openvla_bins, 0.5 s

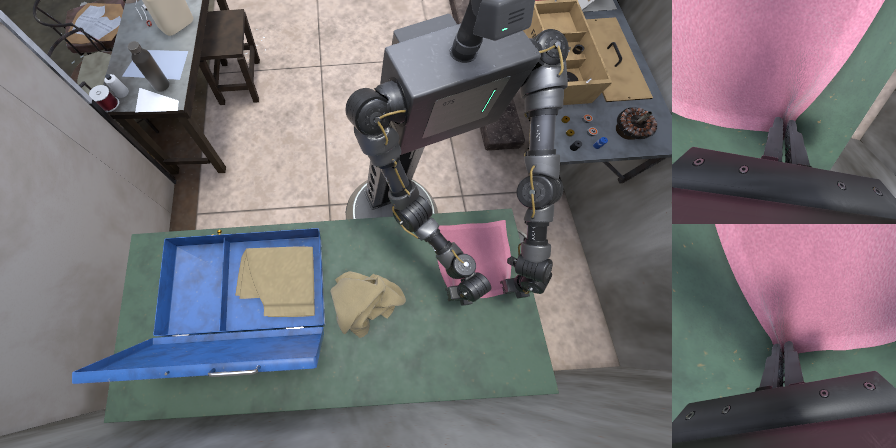R 454 272 1288, 3 34 94, 99 -13 2, 4. L 653 247 1291, 3 34 94, 99 -13 1, 6. Base. Camera 1333, -3 -34 -94

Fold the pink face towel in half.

127 102 104 119 130 128 7 127 103 104 120 129 128 0 128 128 128
